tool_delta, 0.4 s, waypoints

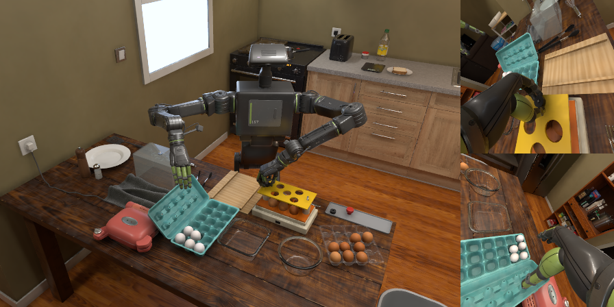R -178 854 1223, 1 100 0, 29 0 -96, 96, tips 15 -12 123, 21 106 124, 4 106 125, -13 107 122, -28 104 102. L 176 989 1367, 0 100 0, 100 0 -2, 19, tips 14 -29 124, 24 -64 125, 6 -62 124, -10 -42 56, -22 -41 51. Base. Camera 1910, 0 52 86, 100 -1 0

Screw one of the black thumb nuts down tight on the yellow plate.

R500499500 L501500499500501561485t502485495i499507498m500506497r499501500l500500500 B500500500
